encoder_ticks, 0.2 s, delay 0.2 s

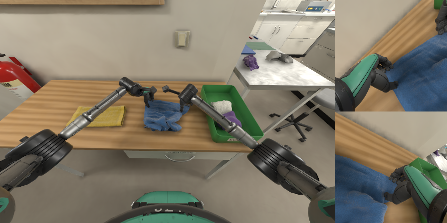R joints 45 21 -49 91 10 -84 68, 578 -91 839, 4 7 -100, 93 -36 1, 41, tips 15 19 124, 21 75 126, 4 75 125, -13 75 122, -28 77 109. L joints 52 28 -50 80 40 -60 25, 617 107 838, -2 -8 -100, -97 26 0, 41, tips 15 -19 124, 21 -75 125, 4 -75 125, -13 -75 122, -28 -78 109. Torso joints 266. Base. Head 0 43. Camera 125 0 1317, 66 0 -75, 0 -100 0
2563,2287,1487,3083,2157,1092,2820,41,15,19,124,21,75,126,4,75,125,-13,75,122,-28,77,109,2640,2369,1479,2962,2502,1365,2334,41,15,-19,124,21,-75,125,4,-75,125,-13,-75,122,-28,-78,109,266,0,0,2048,2047,2537

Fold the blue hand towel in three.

2561,2286,1485,3079,2154,1096,2822,27,16,31,122,21,67,124,4,71,124,-13,69,122,-28,71,109,2640,2366,1478,2954,2504,1366,2331,30,15,-29,123,21,-69,124,4,-73,125,-13,-69,122,-28,-72,109,265,0,0,2048,2047,2537
